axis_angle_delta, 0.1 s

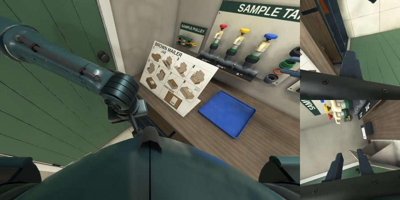R 429 -499 1121, 87 44 -21, -19 -10 -98, 32. L 300 71 962, 22 5 -97, -24 97 0, 0. Base. Head 0 50. Camera 107 0 1314, 64 0 -77, 0 -100 0

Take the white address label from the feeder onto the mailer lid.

right position: 0.0 0.0 0.0
left position: 0.0 0.0 0.0
base: 0.3 0.2 0.7
